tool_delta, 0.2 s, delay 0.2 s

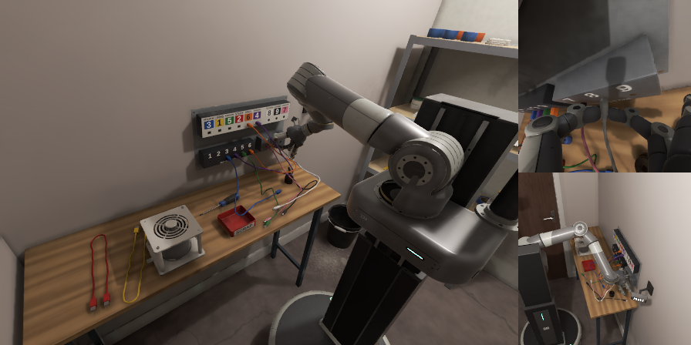R 124 580 1137, -72 65 25, 68 59 44, 8, tips 0 -17 157, 30 126 156, 0 14 159, -30 127 155. Base. Camera 1562, 4 55 84, 100 -7 0

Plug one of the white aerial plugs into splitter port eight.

R506499484500500500506t500497499i500500501m500502499r500499500 B500500500
